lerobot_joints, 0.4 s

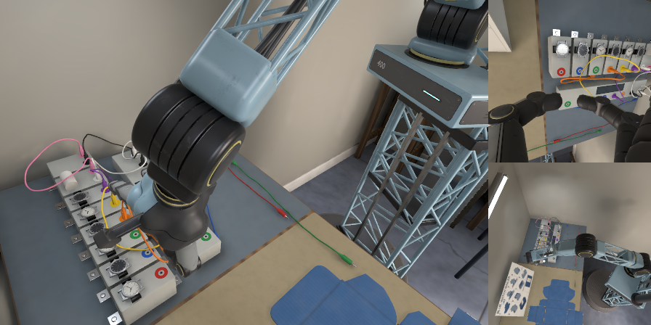R joints -32 58 -1 77 -26 50 111, 790 340 194, 17 -30 -94, 45 -82 35, 21, tips 0 -23 158, 30 125 157, 0 21 160, -30 125 157. Torso joints 694. Base. Camera 756 662 612, -22 -76 -61, -97 21 9
{"j1.pos": -32.4, "j2.pos": 57.6, "j3.pos": -1.0, "j4.pos": 76.7, "j5.pos": -25.8, "j6.pos": 49.8, "j7.pos": 110.7, "grip.pos": 14, "thumb_x.pos": 0.0, "thumb_y.pos": -23.3, "thumb_z.pos": 158.2, "index_x.pos": 30.3, "index_y.pos": 124.5, "index_z.pos": 156.7, "middle_x.pos": 0.0, "middle_y.pos": 21.2, "middle_z.pos": 160.3, "ring_x.pos": -30.3, "ring_y.pos": 124.9, "ring_z.pos": 156.8, "t1.pos": 694.2, "forward.pos": 0.0, "left.pos": 0.0, "turn_left.pos": 0.0}

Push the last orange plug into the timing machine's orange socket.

{"j1.pos": -32.6, "j2.pos": 56.4, "j3.pos": -1.6, "j4.pos": 80.0, "j5.pos": -26.6, "j6.pos": 45.0, "j7.pos": 112.0, "grip.pos": 14, "thumb_x.pos": 0.0, "thumb_y.pos": -23.6, "thumb_z.pos": 158.4, "index_x.pos": 30.3, "index_y.pos": 124.6, "index_z.pos": 156.6, "middle_x.pos": 0.0, "middle_y.pos": 21.2, "middle_z.pos": 160.3, "ring_x.pos": -30.3, "ring_y.pos": 124.3, "ring_z.pos": 156.5, "t1.pos": 694.1, "forward.pos": -0.1, "left.pos": 0.0, "turn_left.pos": 0.0}
